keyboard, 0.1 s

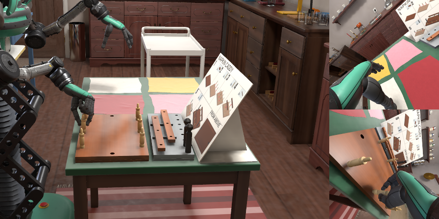R -266 582 1438, 6 86 -50, 99 -1 12, 2, tips 16 35 124, 16 59 126, 7 45 63, -11 43 56, -22 42 51. L -199 415 1935, 1 100 0, -99 1 -12, 96, tips 15 12 123, 21 -106 124, 4 -106 125, -13 -107 122, -28 -104 102. Base. Camera 1406, 1 34 94, 100 -3 0

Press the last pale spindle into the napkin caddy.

R> x2
